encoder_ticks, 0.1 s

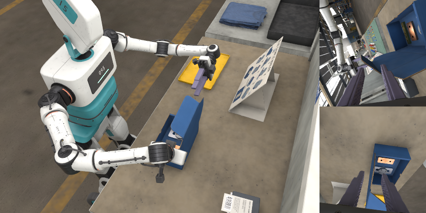R joints 96 45 -87 65 123 -85 -66, 568 -211 242, 0 57 -82, -100 4 2, 41. L joints 56 36 -34 61 129 -90 0, 546 141 259, -8 -98 -18, 23 16 -96, 40. Torso joints 360. Base. Camera 794 -794 1187, -29 62 -73, 93 36 -7
3139,2558,1062,2792,3450,1079,1300,41,2681,2459,1659,2748,3513,1023,2053,40,360,0,0,2048

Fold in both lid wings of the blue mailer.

3139,2558,1062,2792,3450,1079,1299,41,2741,2441,1654,2689,3450,951,1851,40,360,0,0,2048
